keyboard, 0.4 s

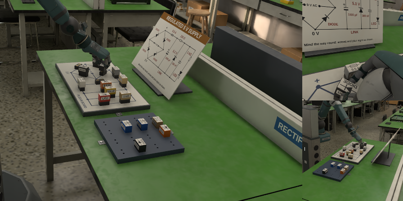R -153 616 1572, 12 88 46, 93 6 -36, 8, tips 15 31 124, 16 63 125, 6 45 63. Base. Camera 664, 4 44 90, 100 -10 0

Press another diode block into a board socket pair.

> a2 f19 w4 x8 thumb 3 8 -8 index 3 -7 -8
